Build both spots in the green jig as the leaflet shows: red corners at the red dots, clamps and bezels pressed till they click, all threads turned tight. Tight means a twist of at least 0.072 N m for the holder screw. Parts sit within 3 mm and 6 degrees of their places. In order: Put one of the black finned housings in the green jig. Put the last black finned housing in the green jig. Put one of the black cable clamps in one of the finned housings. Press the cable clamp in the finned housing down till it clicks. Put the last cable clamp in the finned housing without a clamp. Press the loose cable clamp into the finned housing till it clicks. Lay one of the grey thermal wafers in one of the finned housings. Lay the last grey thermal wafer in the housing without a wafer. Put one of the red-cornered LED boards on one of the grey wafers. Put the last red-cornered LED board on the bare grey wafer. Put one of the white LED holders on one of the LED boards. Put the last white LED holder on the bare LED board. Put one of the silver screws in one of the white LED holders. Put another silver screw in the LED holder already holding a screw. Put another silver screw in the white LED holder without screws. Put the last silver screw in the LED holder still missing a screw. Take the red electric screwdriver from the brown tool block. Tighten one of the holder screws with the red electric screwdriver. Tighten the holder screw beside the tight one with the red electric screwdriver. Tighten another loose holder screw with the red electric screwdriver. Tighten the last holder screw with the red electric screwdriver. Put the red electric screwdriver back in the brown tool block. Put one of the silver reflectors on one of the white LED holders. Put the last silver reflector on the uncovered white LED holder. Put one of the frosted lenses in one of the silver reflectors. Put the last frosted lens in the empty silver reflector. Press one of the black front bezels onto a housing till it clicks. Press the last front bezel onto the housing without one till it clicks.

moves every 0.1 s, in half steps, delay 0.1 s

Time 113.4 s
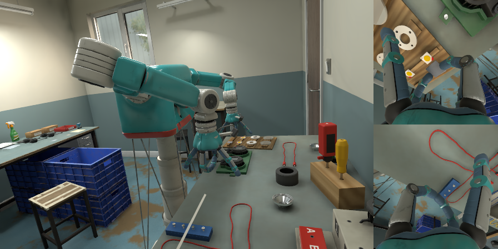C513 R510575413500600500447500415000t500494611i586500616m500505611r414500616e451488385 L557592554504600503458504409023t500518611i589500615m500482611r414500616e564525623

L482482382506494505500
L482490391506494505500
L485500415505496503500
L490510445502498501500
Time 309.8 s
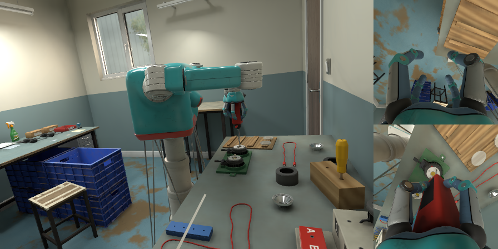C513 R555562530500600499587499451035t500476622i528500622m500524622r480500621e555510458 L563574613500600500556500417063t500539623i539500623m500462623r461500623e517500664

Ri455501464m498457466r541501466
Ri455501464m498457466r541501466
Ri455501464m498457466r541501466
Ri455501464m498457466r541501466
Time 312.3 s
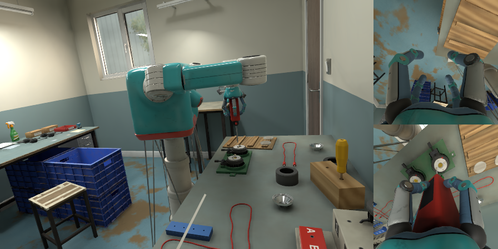C513 R550555520500600499599499486035t500476622i528500622m500524622r480500621e555505448 L564574613500600500556500417063t500539623i539500623m500462623r461500623e517500665

Ri455502464m498456465r541502466
R498496500500498500500i455502464m498456465r541502466
Ri455502464m498456465r541502466
Ri455502464m498456465r541502466
Ri455502464m498456465r541502466
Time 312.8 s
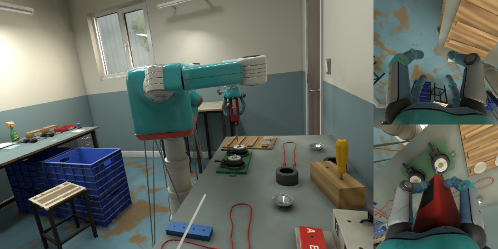C513 R550555520500600498599500486035t500476622i528500622m500525622r480500621e555505448 L564574613500600500556500417063t500539623i539500623m500462623r461500623e517500665

Ri455502464m498456465r541502466
Ri455502464m498456465r541502466
Ri455502464m498456465r541502466
R500500500i455502464m498456465r541502466
R500510500i455502464m498456465r541502466
R500518500i455502464m498456465r541502466
R500518500i455502464m498456465r541502466
R500510500i455502464m498456465r542502466
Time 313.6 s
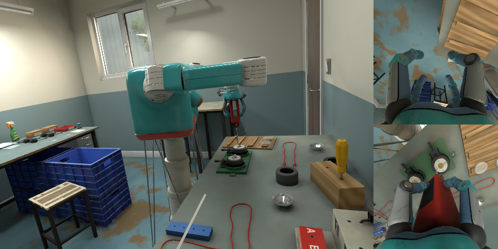C513 R551558520500600498599499486035t500476622i528500622m500525622r480500621e555507448 L564574613500600500556500417063t500539623i539500623m500462623r461500623e517500664

Rt500532478i455502464m498456465r542502466
R498496500i455502464m498456465r542502465
Ri455502464m498456465r542502465
Ri455502464m498456465r542502465
R498498500i455502464m498456465r542502465
R498504500i455502464m498456465r542502465
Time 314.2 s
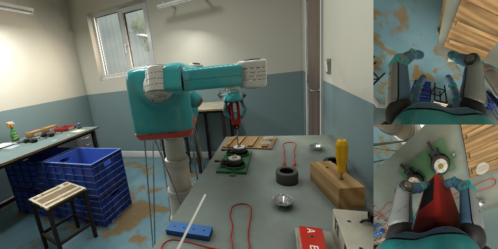C513 R551560520500600499599500486035t500476622i528500622m500524622r480500621e555508448 L564574613500600500556500417063t500539623i539500623m500462623r461500623e517500664

R498510500i455502464m498456465r542502465
R498510500i455502464m498456465r542502465
R498512500i455502464m498456465r542502465
Ri455502464m498456465r542502465
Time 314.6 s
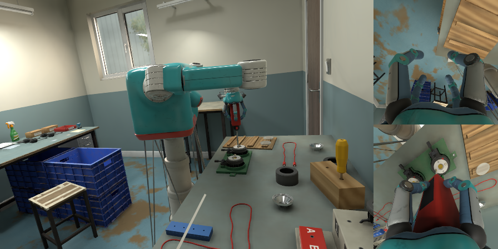C513 R551561520501600499599499486035t500476622i528500622m500525622r480500621e555509448 L564574613500600500556500417063t500539623i539500623m500462623r461500623e517500664

R500512498i455502464m498456465r542502465
Ri455502464m498456465r542502465
R498512498i455502464m498456465r542502465
Ri455502464m498456465r542502465
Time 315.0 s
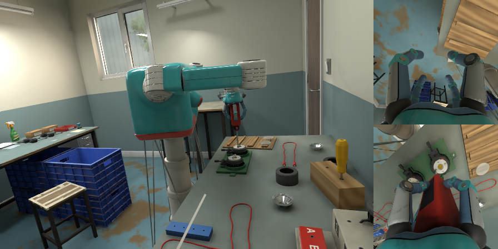C513 R551561520501600499599499486035t500476621i528500622m500525622r480500621e555509448 L564574613500600500556500417063t500539623i539500623m500462623r461500623e517500664

R498514498i455502464m498456465r542502465
Ri455502464m498456465r542502465
R498512498i455502464m498456465r542502465
Ri455502464m498456465r542502465
